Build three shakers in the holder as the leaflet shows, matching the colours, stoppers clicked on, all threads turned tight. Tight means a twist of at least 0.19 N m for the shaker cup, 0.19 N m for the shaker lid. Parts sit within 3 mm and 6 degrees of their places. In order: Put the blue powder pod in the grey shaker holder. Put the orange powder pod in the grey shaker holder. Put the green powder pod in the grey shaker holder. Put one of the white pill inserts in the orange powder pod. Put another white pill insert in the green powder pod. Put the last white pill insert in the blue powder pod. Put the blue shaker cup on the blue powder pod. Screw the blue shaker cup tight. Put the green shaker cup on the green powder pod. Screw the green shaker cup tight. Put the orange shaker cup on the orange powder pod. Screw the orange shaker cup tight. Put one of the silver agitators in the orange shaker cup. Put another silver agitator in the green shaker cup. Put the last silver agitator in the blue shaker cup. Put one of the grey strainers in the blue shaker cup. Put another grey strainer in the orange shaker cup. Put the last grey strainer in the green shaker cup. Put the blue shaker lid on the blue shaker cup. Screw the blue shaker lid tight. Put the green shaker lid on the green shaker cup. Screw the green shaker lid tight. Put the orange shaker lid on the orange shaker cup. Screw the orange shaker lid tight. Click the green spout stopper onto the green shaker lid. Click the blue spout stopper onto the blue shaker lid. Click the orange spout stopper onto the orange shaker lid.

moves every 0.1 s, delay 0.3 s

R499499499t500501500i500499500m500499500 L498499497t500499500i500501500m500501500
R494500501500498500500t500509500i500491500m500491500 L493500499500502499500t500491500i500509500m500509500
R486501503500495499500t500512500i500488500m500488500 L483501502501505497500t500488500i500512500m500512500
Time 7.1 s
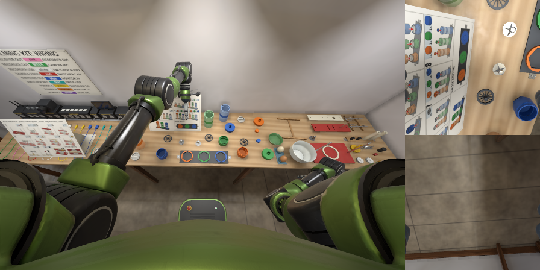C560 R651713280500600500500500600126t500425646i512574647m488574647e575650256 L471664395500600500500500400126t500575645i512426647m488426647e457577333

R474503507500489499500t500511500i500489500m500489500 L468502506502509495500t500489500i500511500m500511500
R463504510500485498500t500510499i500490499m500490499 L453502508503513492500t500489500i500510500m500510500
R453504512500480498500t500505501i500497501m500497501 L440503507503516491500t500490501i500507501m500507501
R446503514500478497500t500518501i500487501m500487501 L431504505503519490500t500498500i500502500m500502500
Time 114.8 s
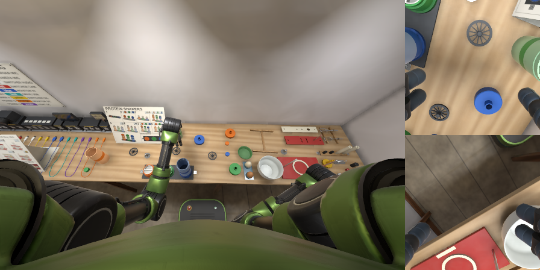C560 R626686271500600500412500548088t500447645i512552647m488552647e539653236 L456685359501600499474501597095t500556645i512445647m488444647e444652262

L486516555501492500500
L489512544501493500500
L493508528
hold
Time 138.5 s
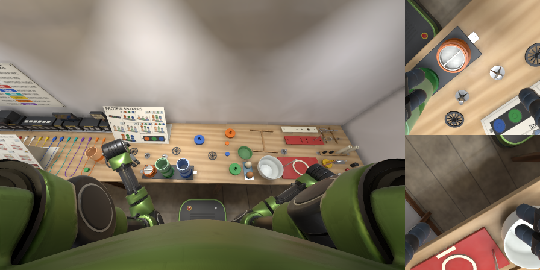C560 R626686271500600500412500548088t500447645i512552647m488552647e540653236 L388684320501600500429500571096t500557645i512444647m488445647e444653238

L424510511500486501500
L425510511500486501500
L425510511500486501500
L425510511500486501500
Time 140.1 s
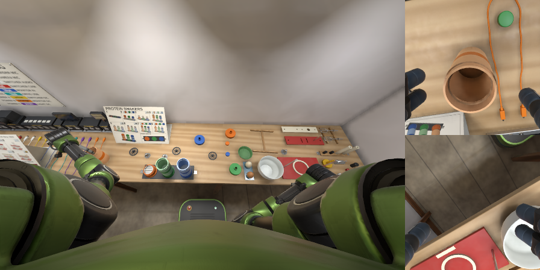C560 R626686271500600500412500548088t500447645i512552647m488552647e540653236 L309694332501600500404501528096t500557645i512444647m488445647e396635276

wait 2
L504507508500499501500
L507515515
L507526516
L505531512501500501500
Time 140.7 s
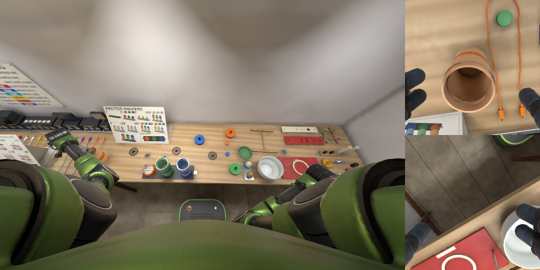C560 R626686271500600500412500548088t500447645i512552647m488552647e540653236 L309694332500600500404501528096t500557645i512444647m488445647e396635276

L503532505
L502528501t500495500i500504500m500503500
L501518499t500487500i500512500m500511500
L501510499t500487500i500512500m500511500
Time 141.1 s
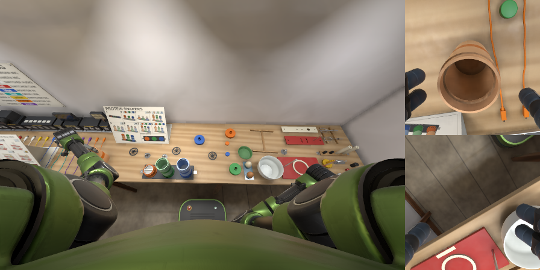C560 R626686271500600500412500548088t500447645i512552647m488552647e540653236 L311704337500600500404500528096t500557645i512444647m488445647e395633279

Lt500487500i500512500m500511500
Lt500495500i500510500m500511500
Lt500499500i500501500m500501500
Lt500493500i500505500m500504500
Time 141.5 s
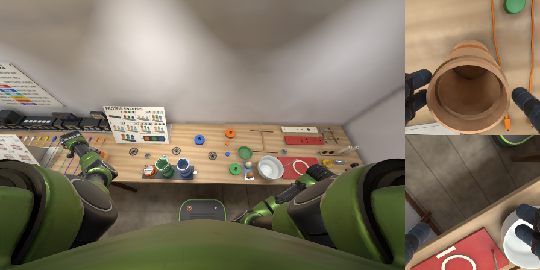C560 R626686271500600500412500548088t500447645i512552647m488552647e540653236 L311709337499600500404499528075t500546645i512454647m488454647e394632280

Lt500484498i500509499m500508499
Lt500480498i500513499m500512499
L502497499t500482498
L506489498500499500500t500482498i500515499m500514499
L513479496500498500500
L529472492500494500500
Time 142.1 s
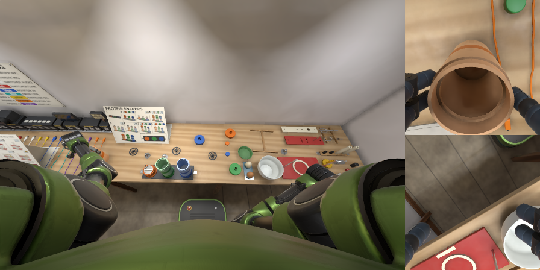C560 R626686271500600500412500548088t500447645i512552647m488552647e540653236 L311709337499600500404499528070t500543645i512456647m488455647e394632280

L546470487500491500500
L560472483500488500500
L568475481500487500500
L571479480500486499500
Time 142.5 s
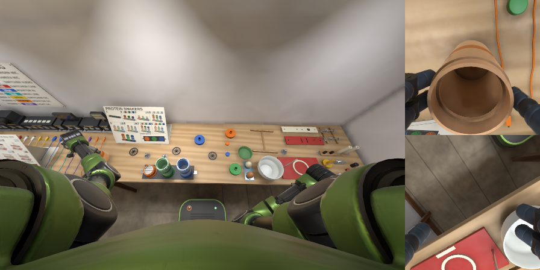C560 R626686271500600500412500548088t500447645i512552647m488552647e540653236 L316703336499600500403499524070t500543645i512456647m488456647e402638276

L572481480500486499500
L572483480500486499500
L573485480499485499500
L573486480499485499500
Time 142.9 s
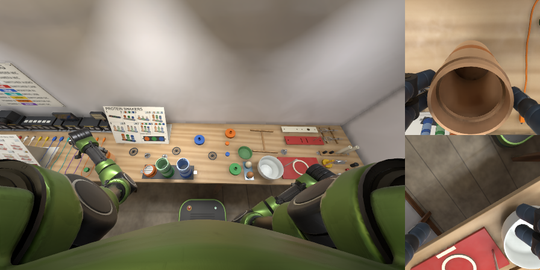C560 R626686271500600500412500548088t500447645i512552647m488552647e540653236 L335696331499600501401499511070t500543645i512456647m488456647e417647267

L573487480499485499500
L573487481500486500500
L573488481500486500500
L573490480500485499500
